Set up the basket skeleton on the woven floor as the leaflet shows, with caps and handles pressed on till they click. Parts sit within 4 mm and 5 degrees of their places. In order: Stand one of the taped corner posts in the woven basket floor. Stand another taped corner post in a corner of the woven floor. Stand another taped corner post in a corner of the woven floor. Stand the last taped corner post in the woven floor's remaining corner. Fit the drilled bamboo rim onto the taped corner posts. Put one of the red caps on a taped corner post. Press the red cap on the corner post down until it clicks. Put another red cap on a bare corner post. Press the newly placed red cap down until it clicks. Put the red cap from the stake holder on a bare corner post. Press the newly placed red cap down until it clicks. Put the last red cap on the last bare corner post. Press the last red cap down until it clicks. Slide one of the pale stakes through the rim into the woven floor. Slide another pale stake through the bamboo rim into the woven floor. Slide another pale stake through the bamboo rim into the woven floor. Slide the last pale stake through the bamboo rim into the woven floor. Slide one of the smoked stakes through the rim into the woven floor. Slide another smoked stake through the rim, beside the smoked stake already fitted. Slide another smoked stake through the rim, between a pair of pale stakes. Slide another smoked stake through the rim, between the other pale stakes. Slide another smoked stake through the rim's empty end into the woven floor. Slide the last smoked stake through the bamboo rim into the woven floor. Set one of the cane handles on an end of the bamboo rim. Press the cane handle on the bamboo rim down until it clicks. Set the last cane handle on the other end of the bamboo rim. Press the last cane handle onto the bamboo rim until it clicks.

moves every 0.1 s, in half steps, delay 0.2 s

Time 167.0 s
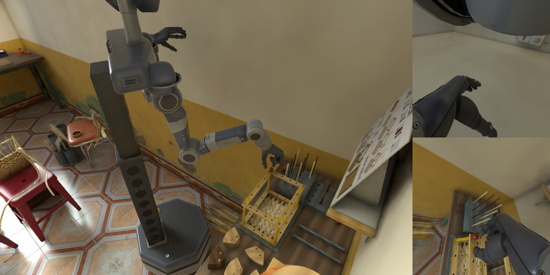C538 R565695446490599492593512535015t515526624i515568626m506544574r490540566l478539559e478674451 L462597585585545529447573543096t515512623i521394624m504394625r487393622l472396602e411667577

hold
hold
hold
hold
hold
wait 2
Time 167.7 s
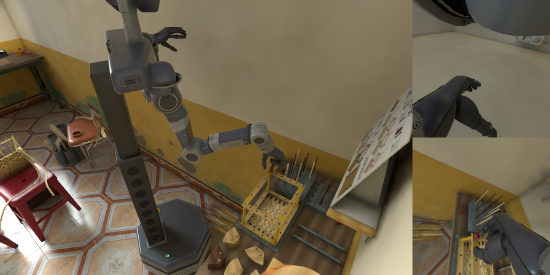C538 R565696446487599495592514536015t515526624i515568626m506544574r490540566l478539559e481673452 L462597585585545529447573543096t515512623i521394624m504394625r487393622l472396602e411667577

R497508495
R494514494500502500500
R495516496
R495522496i500502500
R495528496i500504501
R494530494i499507502
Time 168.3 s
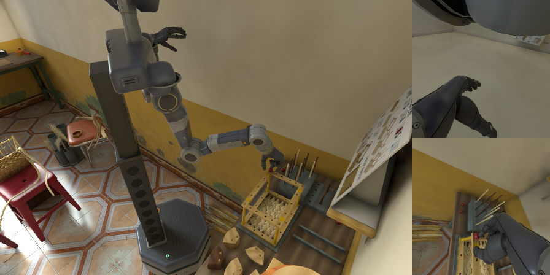C538 R564698445489599495593512535012t515526624i516563624m506544574r490540566l478539559e479673451 L461597585585545529447573542096t515512623i521394624m504394625r487393622l472396602e411667576

R494528494i498510503
Ri498513504
Ri498516504
Ri498518504
Ri497519504
Ri497520504
